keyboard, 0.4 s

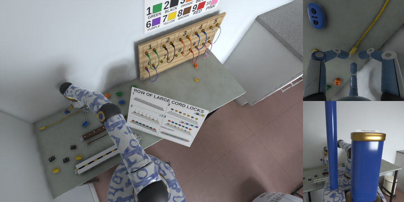R -399 990 393, 0 100 2, -49 -2 87, 28, tips 0 -22 133, 19 11 132, -19 11 132. Base. Camera 1016, 4 91 41, 100 -4 0

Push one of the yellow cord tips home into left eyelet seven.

> f19 w1
